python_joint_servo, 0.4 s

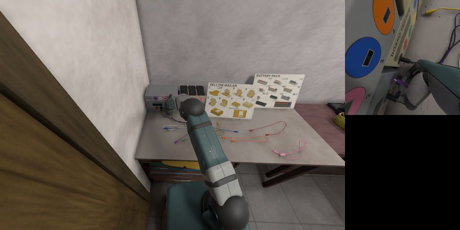R joints -21 59 73 23 133, 736 276 25, 50 67 -55, 0 -63 -78, 0, tips 18 35 106, 19 55 108, 7 45 63. Torso joints 625. Base. Camera 19 176 757, 68 3 -74, 4 -100 0
arm.servo_j([-0.367, 1.031, 1.268, 0.399, 2.313])
arm.gripper.move(0.000)
arm.move_thumb(0.018, 0.035, 0.106)
arm.move_index(0.019, 0.055, 0.108)
arm.move_middle(0.007, 0.045, 0.063)
torso.move(0.625)
base.move(0.000, 0.000, 0.000)

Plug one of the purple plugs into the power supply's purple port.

arm.servo_j([-0.367, 1.041, 1.249, 0.408, 2.311])
arm.move_thumb(0.020, 0.053, 0.095)
arm.move_index(0.023, 0.037, 0.095)
arm.move_middle(0.007, 0.045, 0.064)
